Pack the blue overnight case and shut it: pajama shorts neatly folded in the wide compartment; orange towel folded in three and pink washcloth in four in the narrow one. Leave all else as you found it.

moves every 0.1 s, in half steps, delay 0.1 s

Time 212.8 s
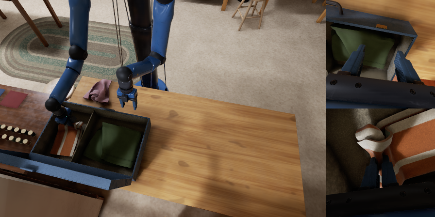C561 R352780376500600497478497402012e378701450 L450737382496598479598500478061e489716455

R505514514504500498500
R503510510
R500506504
R500504502502500500500
hold
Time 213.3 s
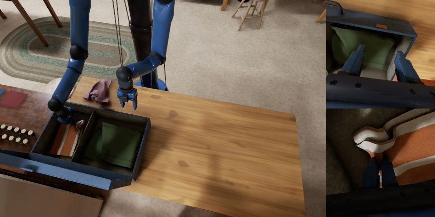C561 R353784379500600500478500402011e378702451 L450737382496598479598500478061e489716455

hold
R502500504502500500509
R501500508500500500510
R501500508500500500509
R501500508500500500519
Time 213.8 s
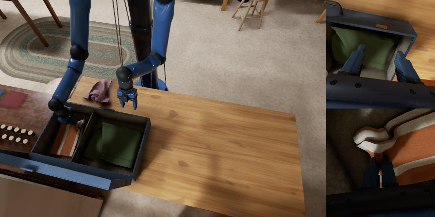C561 R353784379500600500478500402011e378702452 L450737382496598479598500478061e489716455

R501500508
R501502508502500500519
R502500506
R502498506500500500518
R501498508
